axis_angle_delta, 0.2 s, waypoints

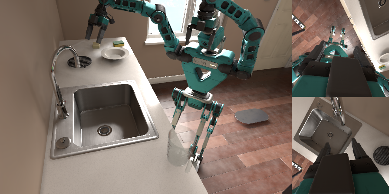R 463 -554 1243, 54 -3 -84, -5 -100 0, 70. L 347 -16 1308, 0 0 -100, 0 -100 0, 94. Camera 1231 167 1665, -70 -35 -62, -48 88 5

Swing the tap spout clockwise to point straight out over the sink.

right position: 3.8 -1.8 -2.2; rotation: -0.11 -0.99 -0.11 8.9
left position: 0.0 0.0 0.0
